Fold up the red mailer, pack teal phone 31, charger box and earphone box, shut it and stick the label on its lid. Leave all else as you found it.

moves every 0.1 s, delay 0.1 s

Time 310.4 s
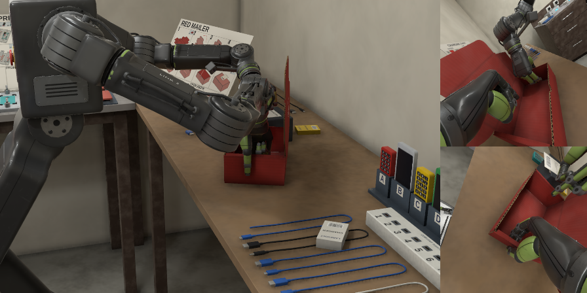C520 R519659634497596472512528595010t516534624i523562624m506558624r490543556l478541552e501601551 L525640672511591461474541587000t521456580i517452624m506456575r490460566l478461559e443604718

Rr500499503
Rm500499500r500499502l500499502
Rt500501500r500499503
Rl500499502 L499498499
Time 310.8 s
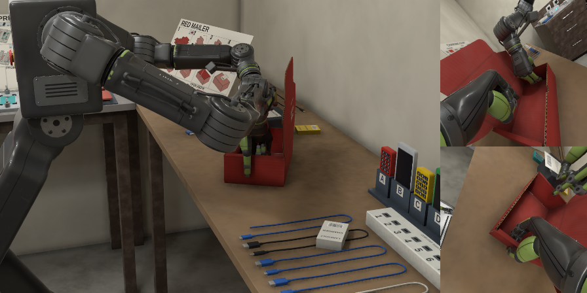C520 R518660634496596472512529595012t516533624i523562625m506558625r490541559l479540554e501602551 L526640672511591461473541587000t521456580i517452624m506456575r490460566l478461559e443604718

Ri500501500m501500500r500500503 L498498498
Rt499500500r500500502l500500502 L498498498
Rr500500502
hold
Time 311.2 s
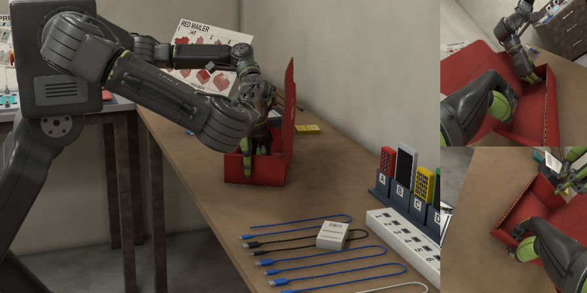C520 R518660634496596471512529595012t516533624i523563625m507558625r490541563l478540557e501602551 L525640671511591461473540587000t521456580i517452624m506456575r490460566l478461559e443604719

Rl501500501
Rt501507498i500497499m499497499
R499499499501501499500t502518494i499491498m499492497r500500499l500500499
R499499498502502499500t504531486i498485495m499486493r500500497l500500498
R499499498503502500500t506538479i498483493m499481489
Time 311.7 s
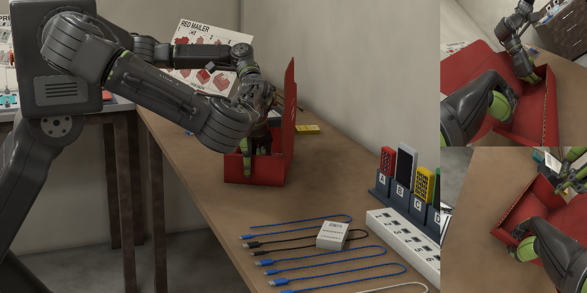C520 R518660634497596472513528595008t516535624i523560624m506557624r490541563l479540557e501602551 L525640671511591461473540587000t521456580i517452624m506456575r490460566l478461559e442604719

R499499499503501500500i498483493m498481489r500500497l501501498
R499499499502501499500t504537479i497483493m498480489l501501498
R499499498502501499500r500500497l500501498
R499499498501501500500m498481489l500500498
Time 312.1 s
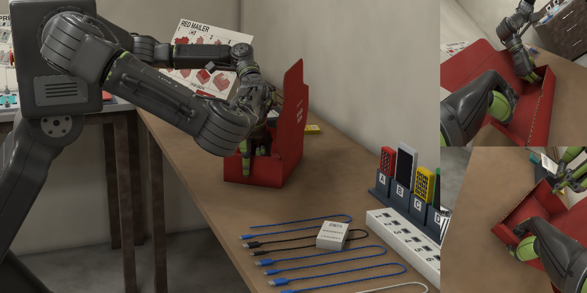C520 R518660633497597476515525596004t519538623i524558624m507556624r490542561l479541555e500603548 L525640671511591461473540587000t521456580i517452624m506456575r490460566l478461559e442604719

Rt503537478r499501497l500500498
hold
hold
Rr500501498l500501499
hold
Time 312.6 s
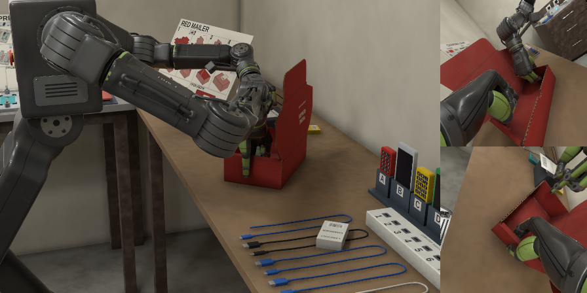C520 R518660633496597477515524596004t519538623i522558624m506555624r490543558l479541552e500603548 L525640671511591461473540587000t521456580i517452624m506456575r490460566l478461559e443604719

hold
R499503500
R499507500
R499510499
R499513499t502538478i499485493
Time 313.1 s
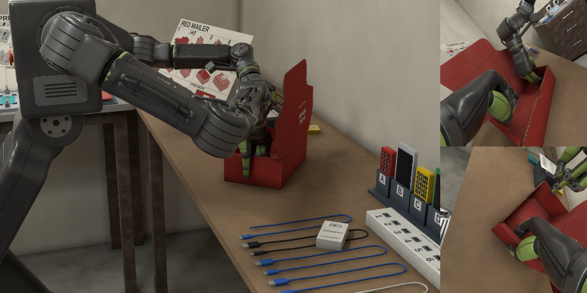C520 R518661633497597477516523596003t519537623i522557624m506555624r490544556l478542551e500603548 L525640671511591461473540587000t521456580i517452624m506456575r490460566l478461559e443604719

R499513499i499485493m498483490
hold
R499512498
hold
